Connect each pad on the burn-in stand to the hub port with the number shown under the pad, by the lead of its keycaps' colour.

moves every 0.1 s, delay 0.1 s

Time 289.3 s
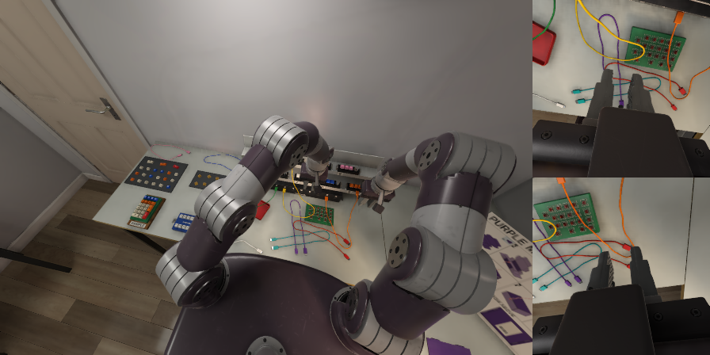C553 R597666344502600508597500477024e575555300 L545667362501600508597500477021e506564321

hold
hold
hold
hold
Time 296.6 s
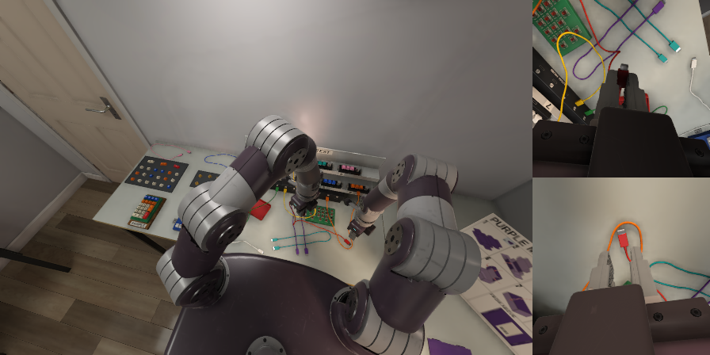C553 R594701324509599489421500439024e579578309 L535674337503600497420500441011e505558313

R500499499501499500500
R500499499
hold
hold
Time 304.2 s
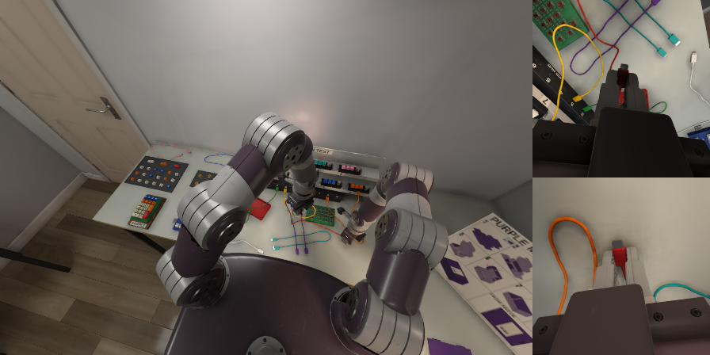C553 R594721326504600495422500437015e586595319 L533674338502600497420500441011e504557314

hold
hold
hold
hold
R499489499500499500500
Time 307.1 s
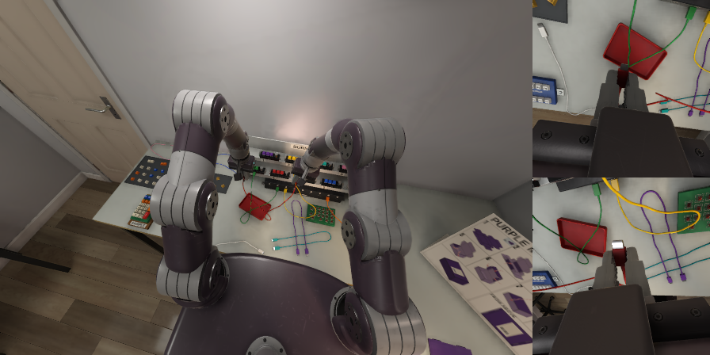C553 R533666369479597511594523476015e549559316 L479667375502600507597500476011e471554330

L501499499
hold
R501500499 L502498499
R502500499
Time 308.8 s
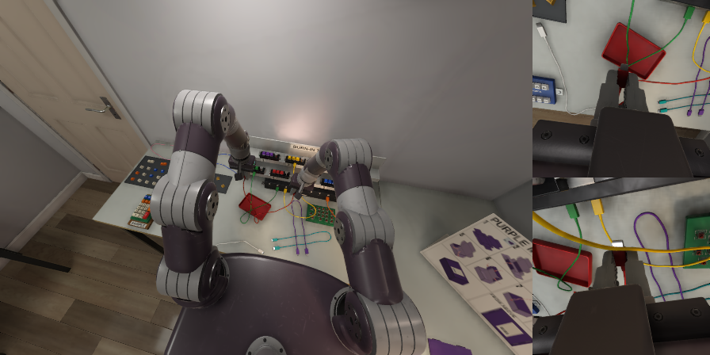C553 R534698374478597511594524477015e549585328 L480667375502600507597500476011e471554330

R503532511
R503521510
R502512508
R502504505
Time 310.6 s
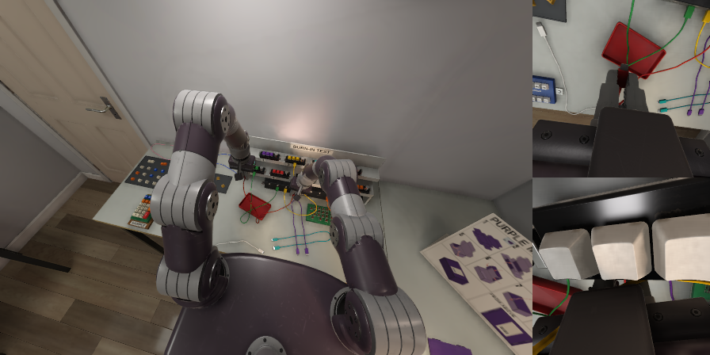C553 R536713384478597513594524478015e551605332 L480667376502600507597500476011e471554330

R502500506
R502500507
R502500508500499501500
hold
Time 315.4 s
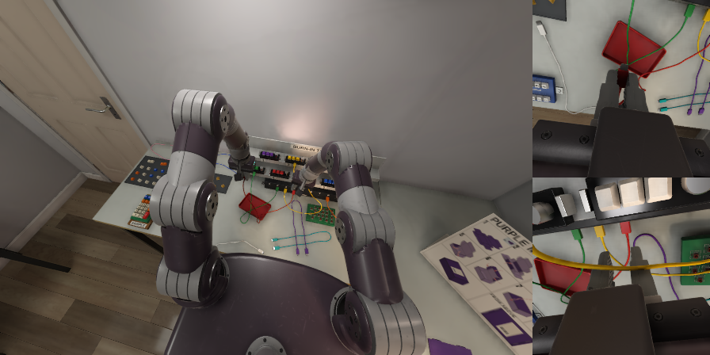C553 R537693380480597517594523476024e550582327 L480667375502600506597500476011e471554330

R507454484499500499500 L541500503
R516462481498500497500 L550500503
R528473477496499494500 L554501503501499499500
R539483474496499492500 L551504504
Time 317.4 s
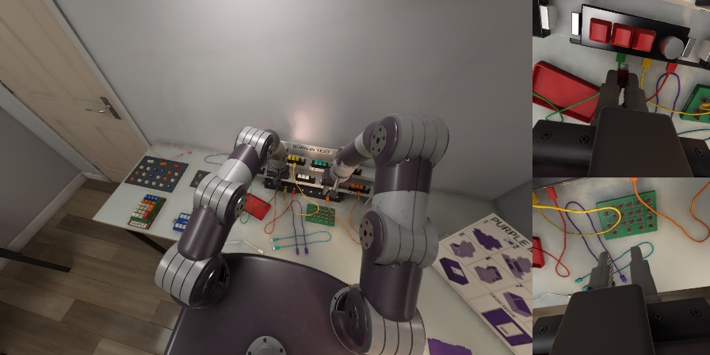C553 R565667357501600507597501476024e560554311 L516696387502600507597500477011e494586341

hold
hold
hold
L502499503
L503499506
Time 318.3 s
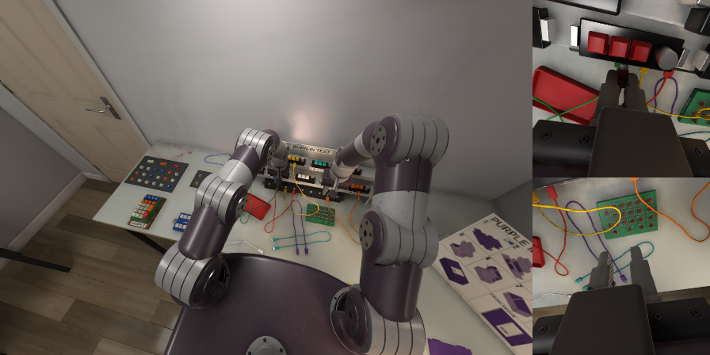C553 R565667357501600507597501476024e560554311 L517695389502600507597500477011e494588342

L501500505
L501500507501500500500
L501500509502500500500
L501500511
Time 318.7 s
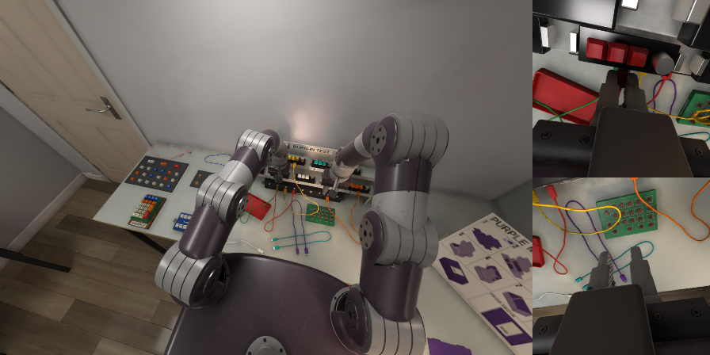C553 R565667358501600507597501476024e560554312 L517695392502600506597500477011e494590343

L501500511503500499500
L502500514
R500500502 L502500515
L502500514
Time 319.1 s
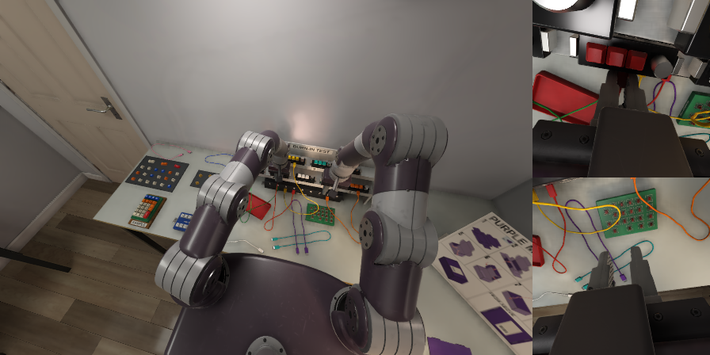C553 R565667359501600508597501476024e560554314 L518695394502600506597500476011e494592345

L501500508503499499500
L499500503502500499500
L499500499501500500500
L498500497
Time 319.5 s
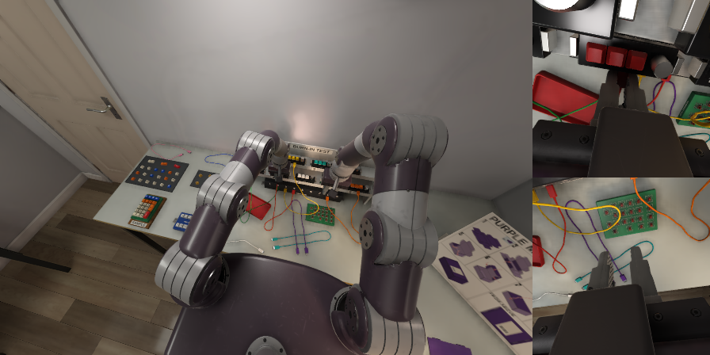C553 R565667358501600507597501476024e560554313 L518695393502600507597499476011e494591344

hold
L498500497
hold
hold
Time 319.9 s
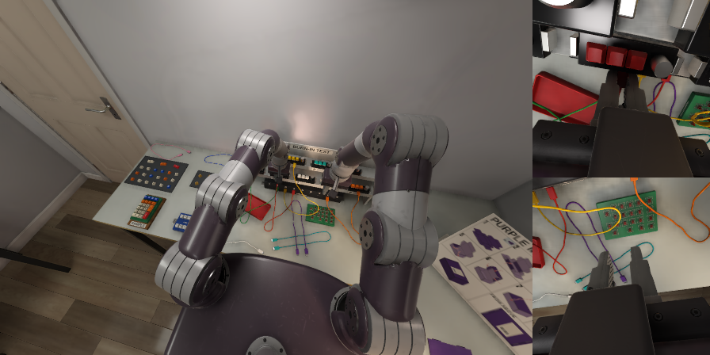C553 R565667357500600507597501476024e560554311 L517695391502600508597500476011e494589342

L499499498
L499499499500500500510
hold
hold
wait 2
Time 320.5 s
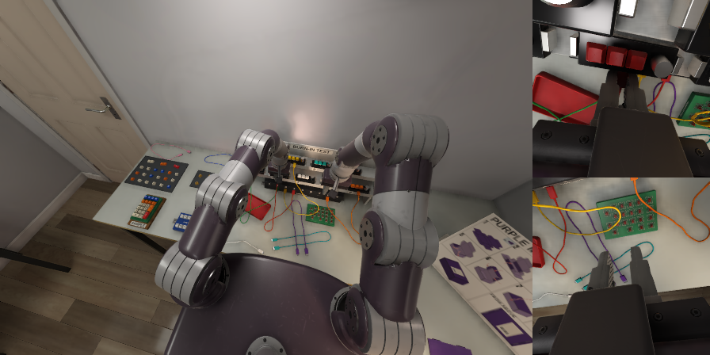C553 R565667357501600507597501476024e560554311 L517695392502600508597500476011e494589342

hold
L499497498
L499491495
L498484490
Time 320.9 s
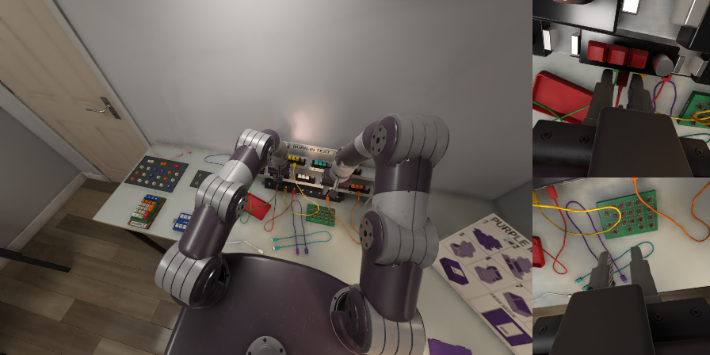C553 R565667357501600507597501476024e560554311 L517695391502600508597500476021e494589342

L497471485
L496460480
L494454476
L493454474
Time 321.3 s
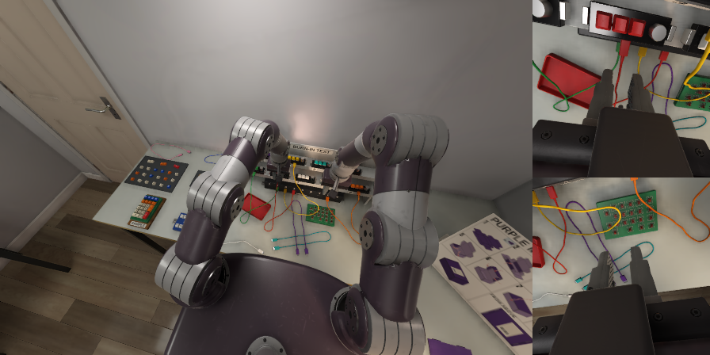C553 R565667357500600507597501476024e560554311 L516682384502600508597500476021e493576338

L493461474
L495472478
L497485487
hold
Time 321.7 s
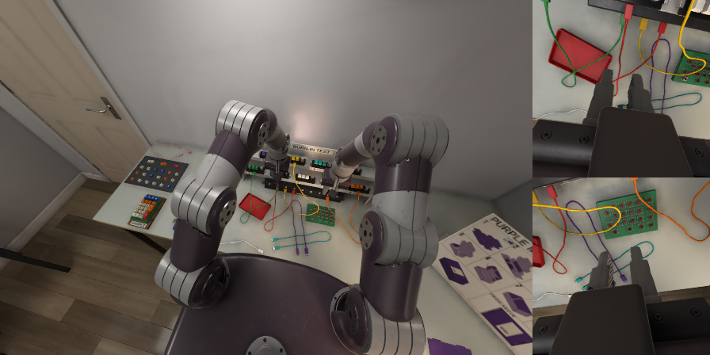C553 R565667358501600507597501476024e560554312 L513667375502600509597500476021e490560329

hold
hold
B499501499
B499507494
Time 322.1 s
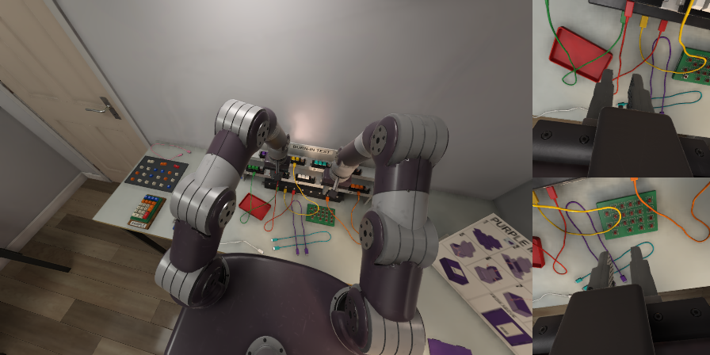C553 R565667357501600507597501476024e560554311 L513667375502600508597500476021e490559328

B499520484
B499534473
B498546463
B498555456
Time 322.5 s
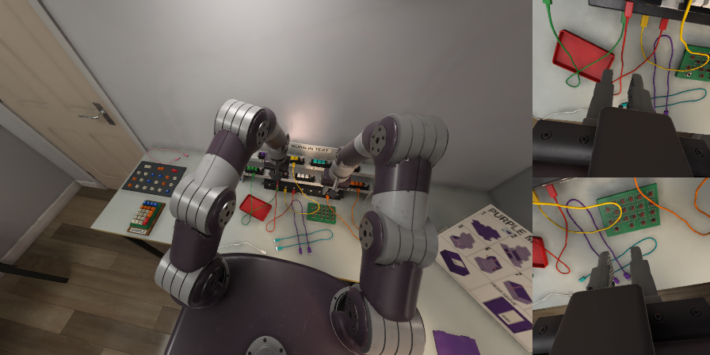C553 R564667358500600507597502476024e559554312 L512667375502600508597500476021e488559328

B499561451
B499561450
B499559451
B499552457
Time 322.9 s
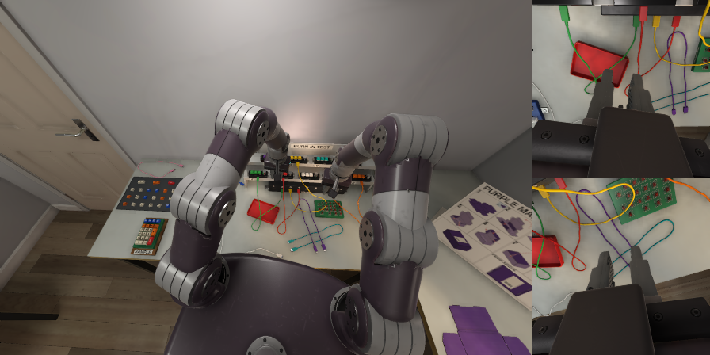C553 R565667358501600507597501476024e563554312 L514667375502600508597500476021e492559328

B499545463
B499532474
B499518485
hold
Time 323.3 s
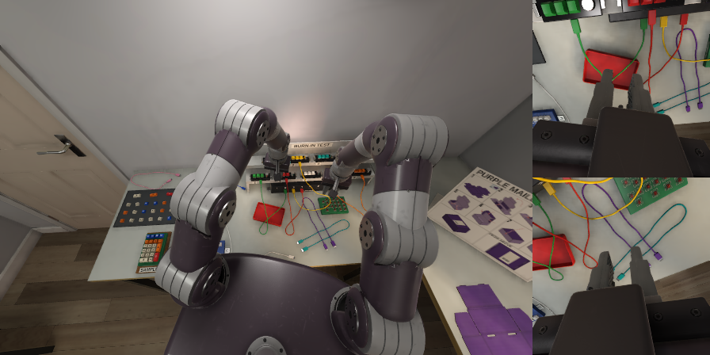C553 R566667357501600507597501476024e563554311 L514667375503600508597499476021e492559328

hold
hold
hold
hold
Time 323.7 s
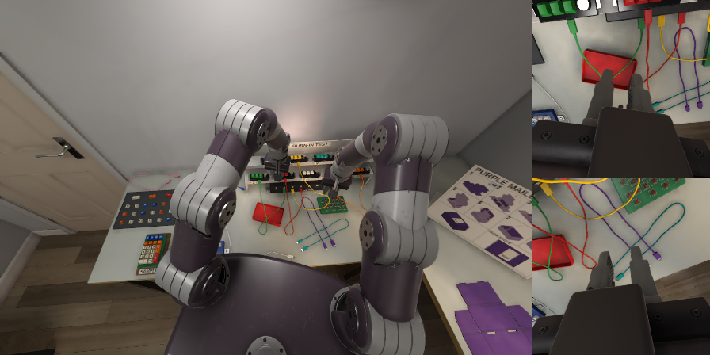C553 R565667358500600507597502476024e559554312 L513667375502600508597500476021e489559328

L497499499
hold
hold
hold
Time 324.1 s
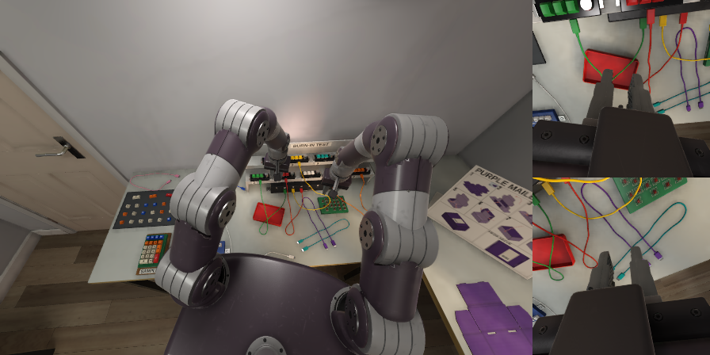C553 R565667357501600507597501476024e560554311 L513667375502600508597500476021e490559328

R505500493500508500500
R509500487500518500500
R513500480500526500500
R517501476500532500500
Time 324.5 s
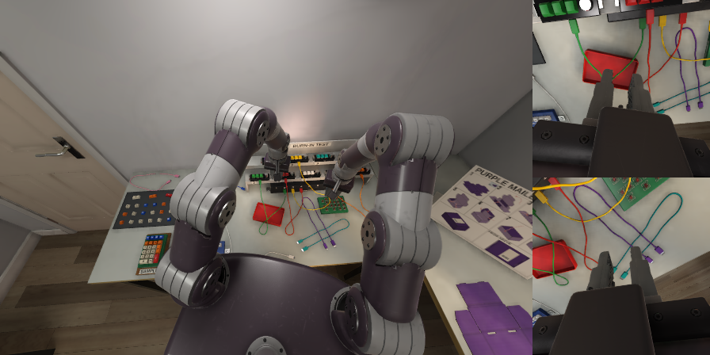C553 R568667354502600507591501459024e561553310 L513667375502600508597500476021e490559328

R519501474499535500500
R520501473499536501500 L501499498500501500500
R519501474499536501500 L507502492500509500500
R519501474499536500500 L516504484500518500500
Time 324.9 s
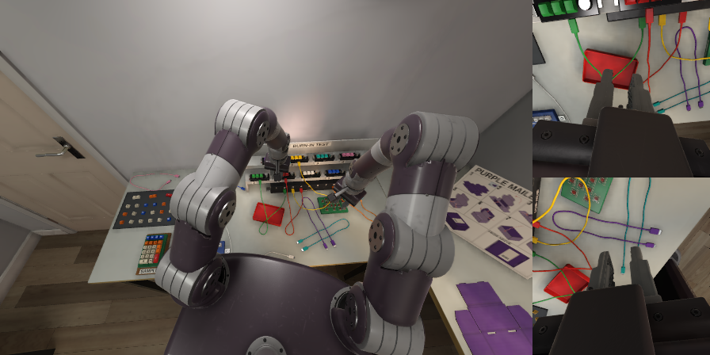C553 R576668343503600505559502419024e565551307 L514667375502600508597500474021e490559328

R519501473499536500500 L524506475500527500500
R519500473500536500500 L530508469500534500500
R519500473500536500500 L532509467500537500500
R519501473499537500500 L533510466500538500500
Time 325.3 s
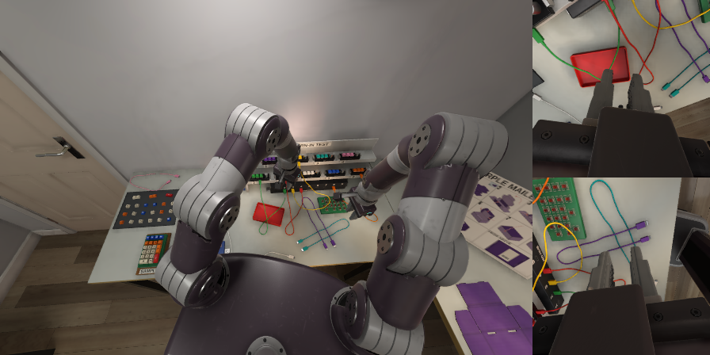C553 R584669332505600503510502401024e571549303 L524671364505600506578500437021e495559325

R519501474499537500500 L533510467500539500500
R518501474500536500500 L533510466500539500500
R518501475500536500500 L533509466500538499500
R518501474500536501500 L532509466500538499500
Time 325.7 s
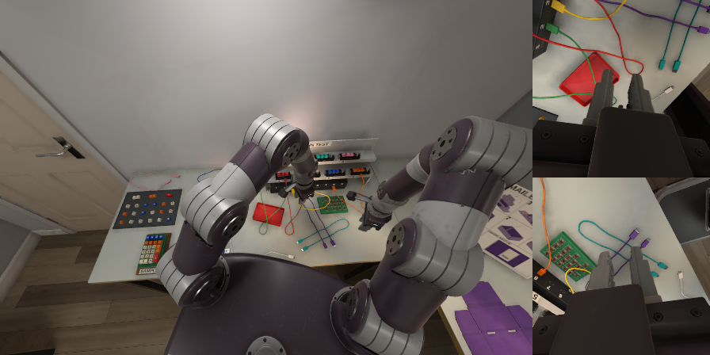C553 R592670321504600500457502410024e577548299 L538675350507600503531500405021e504562319

R518500474500536501500 L532509467500538500500
R518500474499536500500 L532510467500538500500
R517501475499536500500 L531512468499538500500
R517501475500536500500 L528516470499538500500
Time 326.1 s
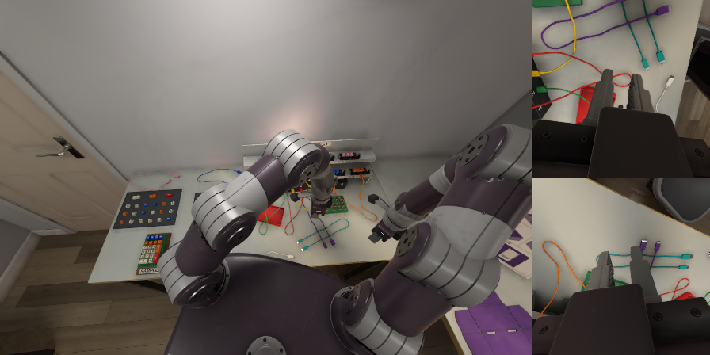C553 R601671311502600498417501445024e584547294 L552680336507600498476500403021e513566313

R517501475500535500500 L525523473500538499500
R517501476500533500500 L522529476500537499500
R514500480500528500500 L519533478500537499500
R511499485500522500500 L518535480500536499500
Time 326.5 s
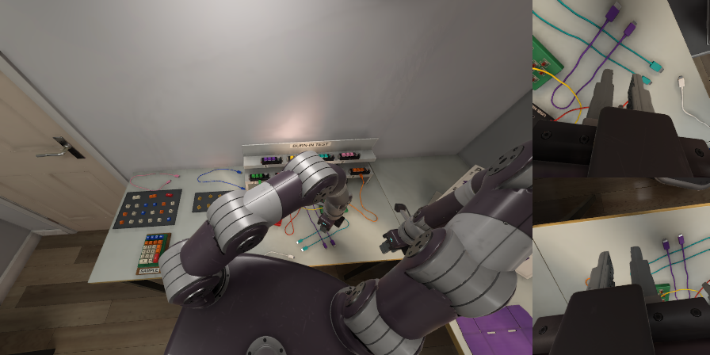C553 R608672300500600499400500493024e591548288 L562690325504600495428499431021e522575309

R505499491499512499500 L514530484500531499500
R501499497499504499500 L510523489500524499500
L505512494501513499500
L501504498
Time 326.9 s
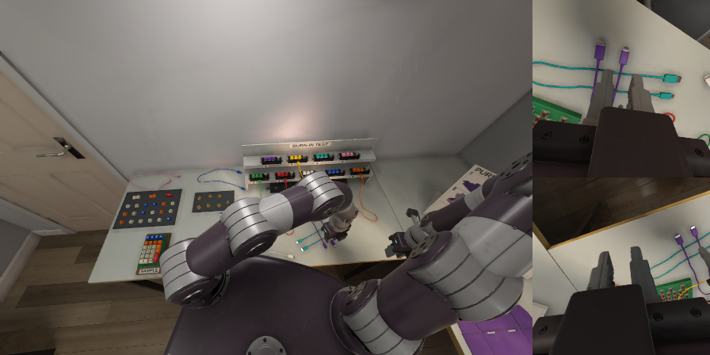C553 R610672298500600498400500508024e593548285 L568702319502600493406499466021e528588306

R498499499 L499499499500500499500
L499499499
hold
hold
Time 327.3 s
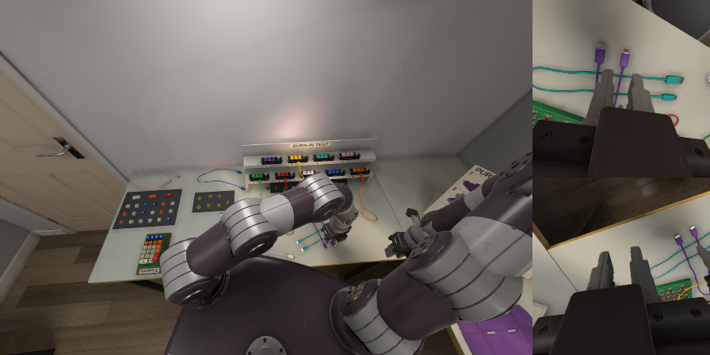C553 R610672298500600498400500508024e594548285 L568703319503600493406500467021e529589306

hold
L499499500
R499499500
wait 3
L496514500
L494529500500501500500
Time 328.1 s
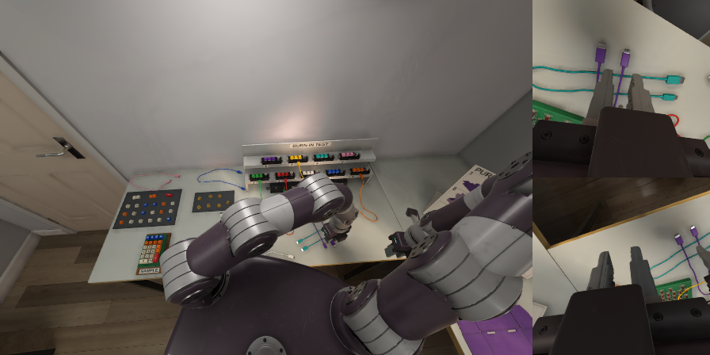C553 R610672298500600498400500508024e594548285 L568703319503600493406500467021e529589306

L494536500
L497534500
L498525499
L498516499
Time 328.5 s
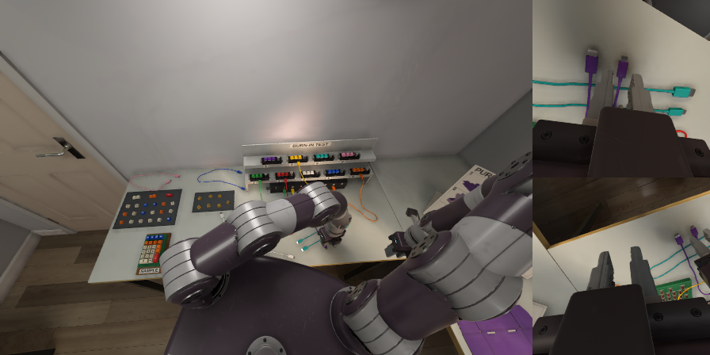C553 R610672298500600498400500508024e593548285 L567716319502600493405500468021e530601307

L499510499
L499507499
hold
L499503500500500500479
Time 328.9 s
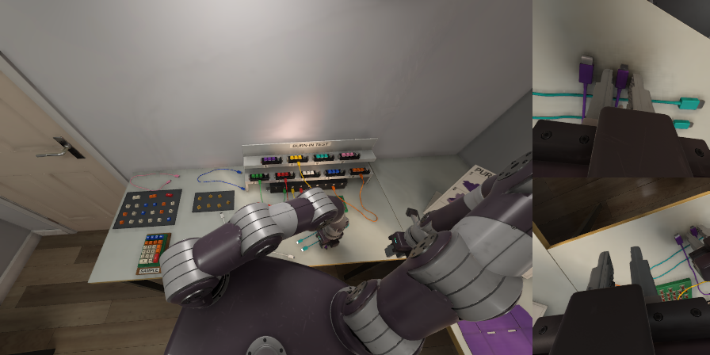C553 R611672298500600498400500508024e594548285 L567721319502600493405500467021e530606307

hold
hold
hold
hold
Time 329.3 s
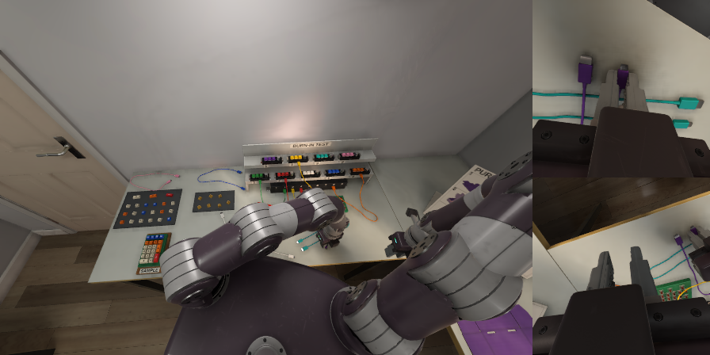C553 R611672298500600498400500508024e594548286 L567721319502600493406499467011e531606307

R499499500
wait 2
L498491500500499500500
L497479501501498500500
L495466501501496500500
R497499499 L493459500500495501500
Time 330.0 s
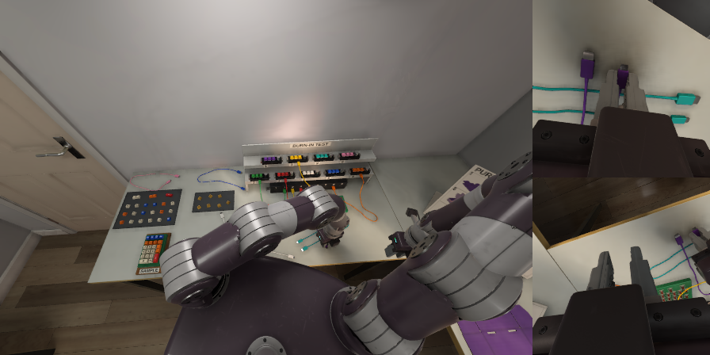C553 R610672298500600498400500508024e593548285 L566718319502600494406500466011e530602307

R489502504500498500500 L493456500500495501500
R481507512499495500500 L492457501500495501500
R473512520498492500500 L487460503500495501500
R467515525498491500500 L480464505501495501500
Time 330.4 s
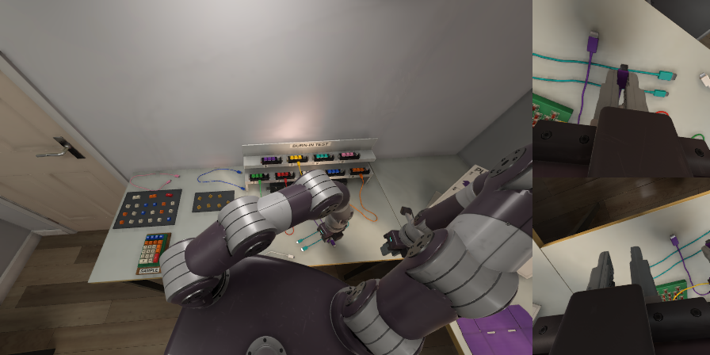C553 R607673301500600497400500504024e592549289 L563700320502600495409500459011e527585307

R463517527497490500500 L469469508501495501500
R462519526497490500500e478518537 L458476509500495501500e487482503
R463524525498489500500e478523537 L453486510500495501500
R467528523498489500500e477528534 L452497511501495500500e479484513
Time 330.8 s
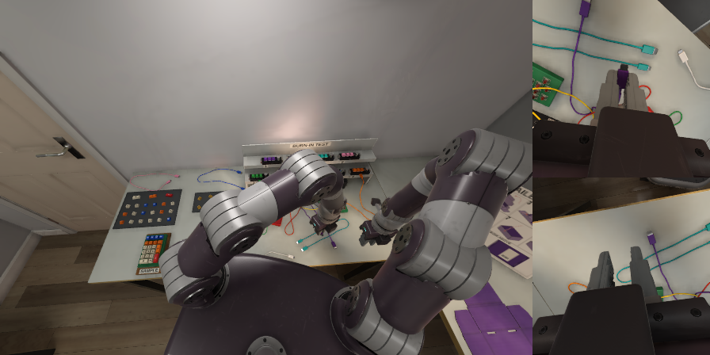C553 R593681312501600492400500490024e584556303 L552688323502600496412500452011e519572307

R472533520498490500500e480533530 L454511511501495501500e485497516
R476535517498491500500 L457520510501495501500e490507519
R480532514499492500500 L464522508501496501500
R485523510499494500500 L473518506501497501500
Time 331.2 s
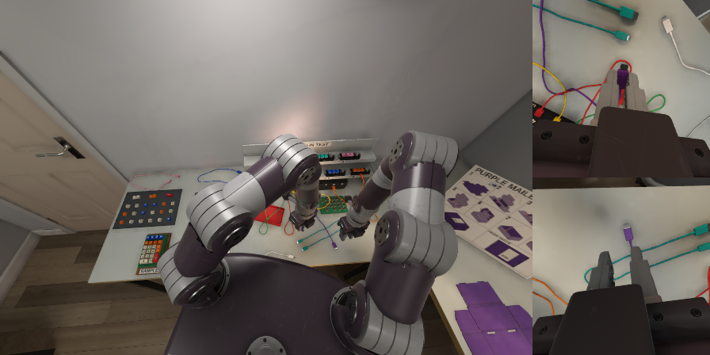C553 R581694321503599488403500475024e575569316 L533691328502600497416500446011e512569314

R491512504500496500500 L484510502
R497504500
hold
R500499499
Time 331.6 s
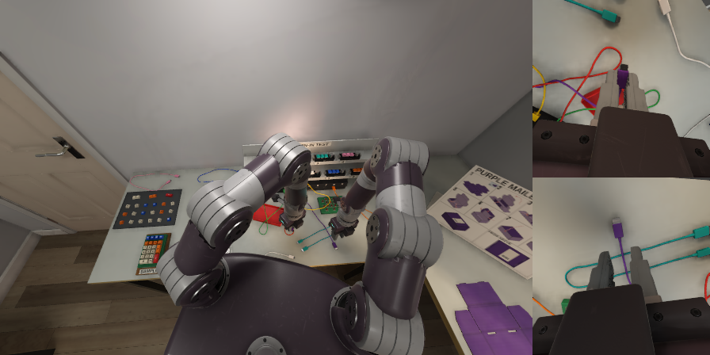C553 R577701324504599487405500469024e572575320 L526696330501600497417500444011e510572317

hold
hold
R501514497503501500500
R503530495505502501500
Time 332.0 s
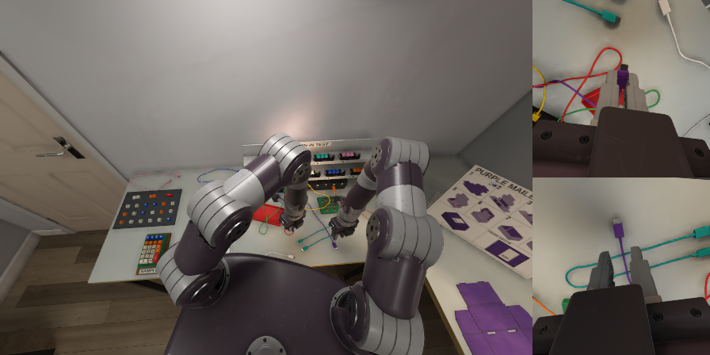C553 R577701324504599488405500469024e572575320 L526696330501600497417500444011e510572318

R503537493505502502500
R502534495504501501500
R500526498
R499516500
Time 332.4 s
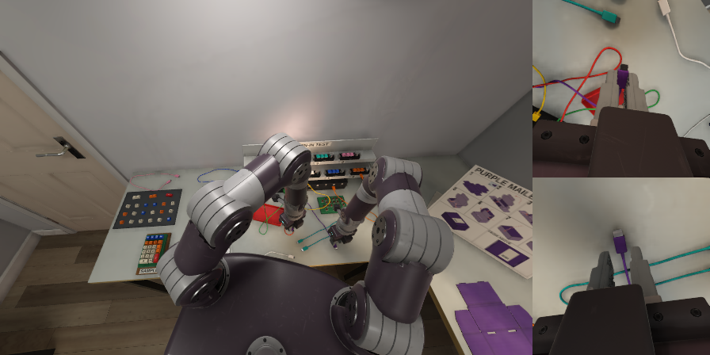C553 R578715322502600494404500472024e574589316 L526696330501600497417500444011e510572318

R499509500
R499506499
R500503499
hold
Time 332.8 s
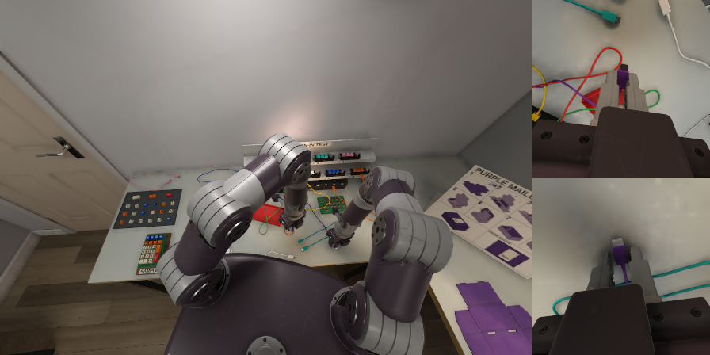C553 R578721322502600494404500472023e574595315 L526696330501600497417500444011e510572318

R500500500500500500477
hold
hold
hold
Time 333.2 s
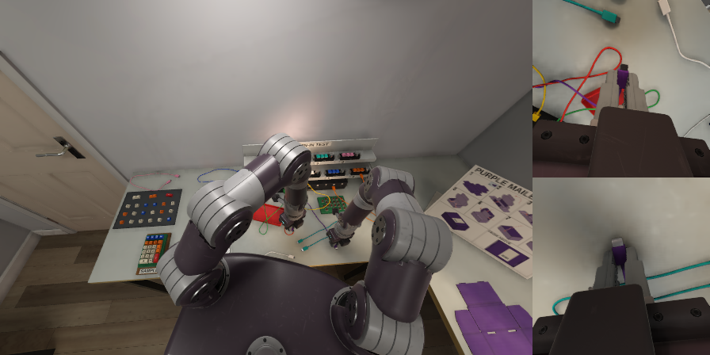C553 R578721322502600494404500471014e574595316 L526696330501600497417500444011e510572318

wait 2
R500489499500499500500e498490494
R500476498500496500500 L499498499500498500500
R499462495500489500500 L499489491500491500500
R499453492499481499500 L499479482500482500500
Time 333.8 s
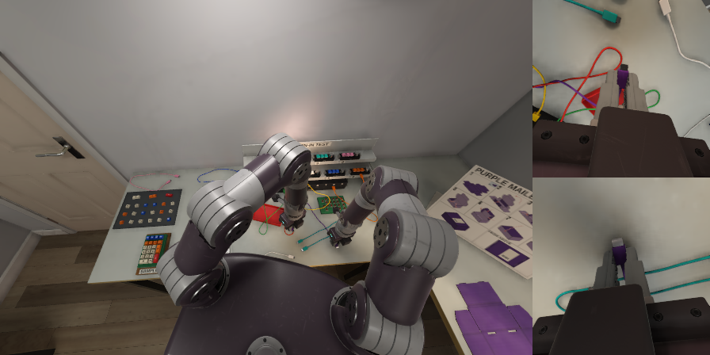C553 R578716322502600495405500469014e573590313 L526696330501600497418499443011e510572317

R499448489499472499500 L499468473500472499500
R499447486499465500500 L499463470499466499500
R499448486498462499500 L493465476498463499500
R497450490498461499500 L485470488498462500500
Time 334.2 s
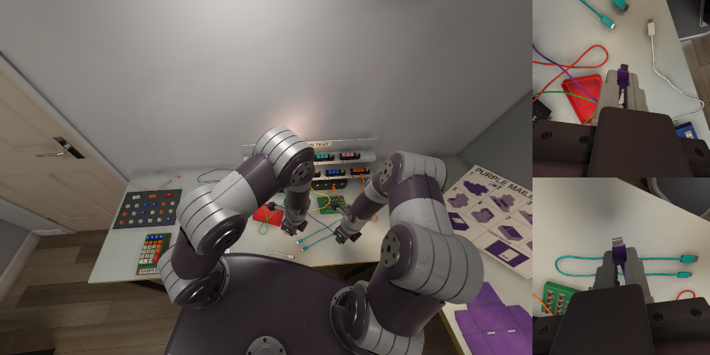C553 R579695319505600496423502436014e571570306 L526684320503600499445501417011e508560309

R488459500499461499500 L472479505499461500500
R479469511499461499500 L462487519499461500500
R469480522499461499500 L456493528500461499500
R462488531499461499500 L453495531500461500500
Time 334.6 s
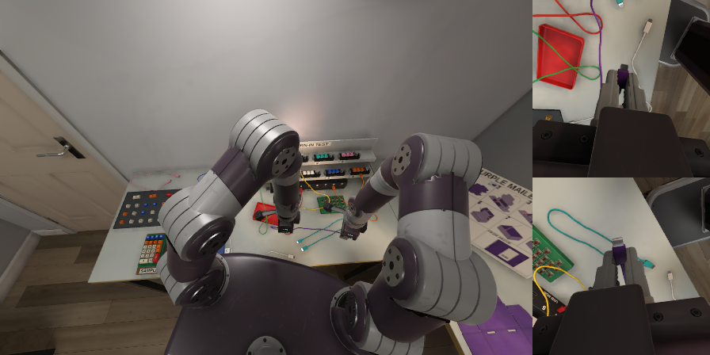C553 R574678319509600499470502405014e564554301 L516674322505600499498499400011e498550309

R459492534500462499500 L453495531500462500500
R458492536500461499500 L453495531501461500500
R458492536500461499500 L452495530501461501500
R458493535501461500500 L453495530501462501500
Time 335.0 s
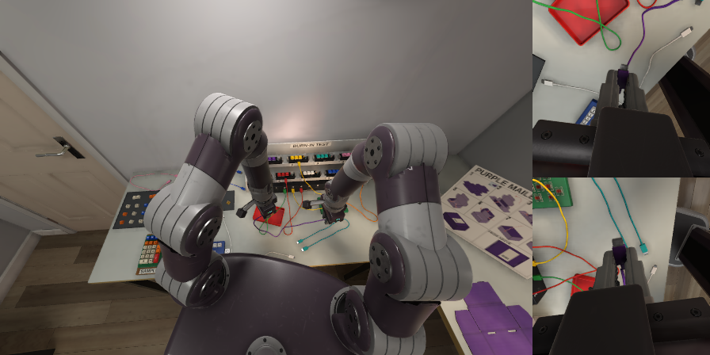C553 R558673333511599503526500404014e552552304 L498672335506600502553498415011e485548316

R458493536501460500500 L452495531501461501500
R457492537501460500500 L452495531501461501500
R457492537501461500500 L453494531501461501500
R457492536501461500500 L455494529501463501500
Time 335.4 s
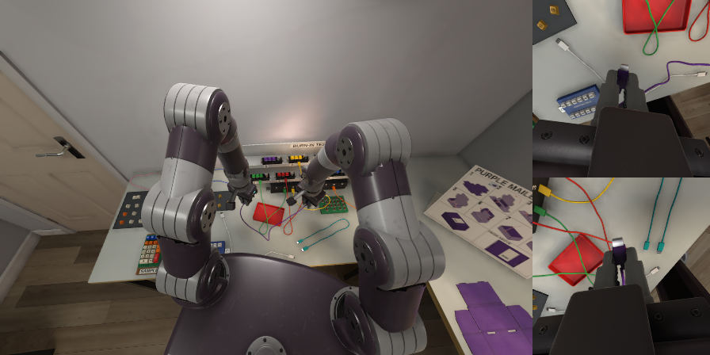C553 R541670349509599510574500433014e542554308 L479669348504600505590499457011e472547322

R458492535501461500500 L462495524501469501500
R460493534501463501500 L471496518501476501500
R465494529502469501500 L484497511501486501500
R474495521502476501500
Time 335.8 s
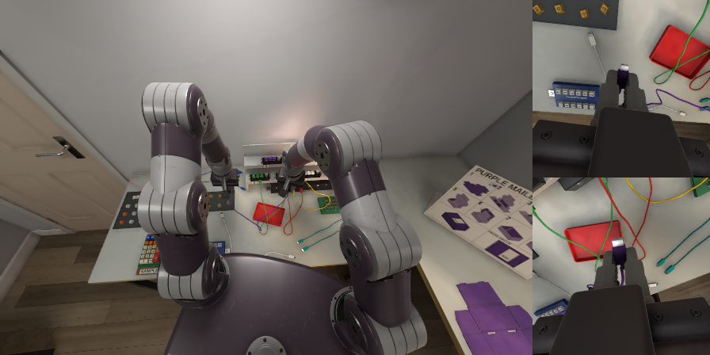C553 R523667364503599513598499483014e536559311 L464668359500600507600499502011e463547324

R486496511501486500500 L500499499
L501499498500500500500
hold
hold
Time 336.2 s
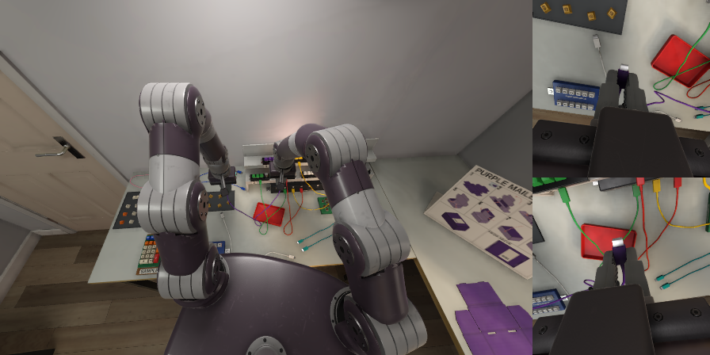C553 R516666370500599515600499505014e533562313 L462667360500600507600500506011e462548325

R500500499
hold
hold
L502499498
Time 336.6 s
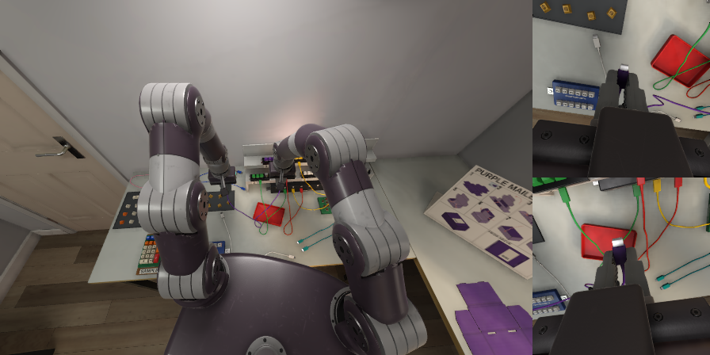C553 R516666370500599515600499505014e533562313 L462668360500600507600500506011e462548325

hold
hold
hold
hold
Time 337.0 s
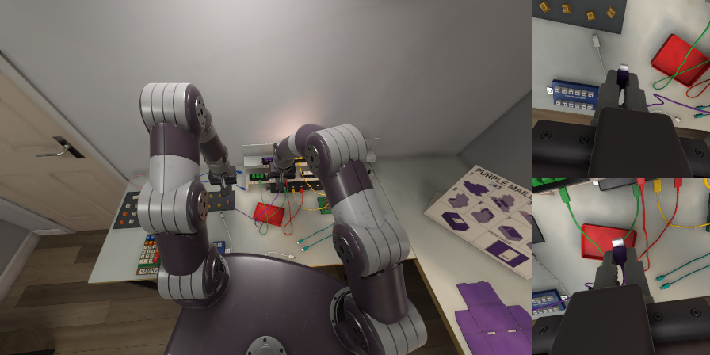C553 R516666370500599515600499505014e532562313 L462668360500600507600500506011e462548325

hold
L501498499
hold
L501499499
